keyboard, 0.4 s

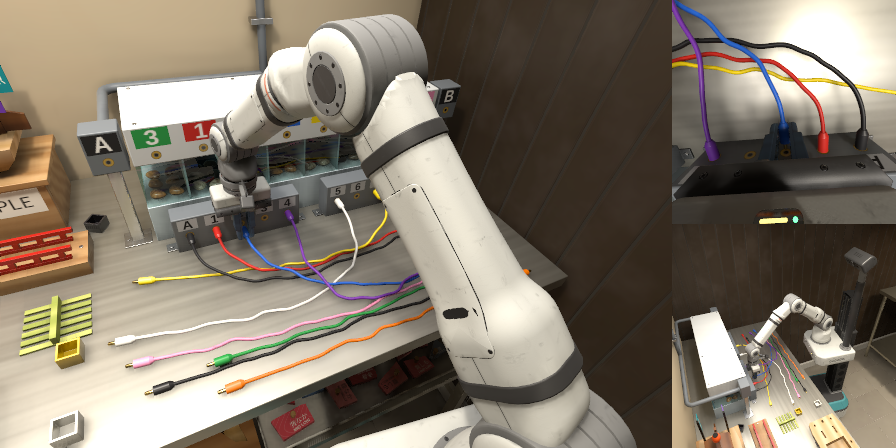R -158 564 609, 0 100 1, -90 0 -43, 13. Base. Camera 615, 5 65 75, 100 -7 0

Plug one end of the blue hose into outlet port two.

> a6 w13 k1 x13
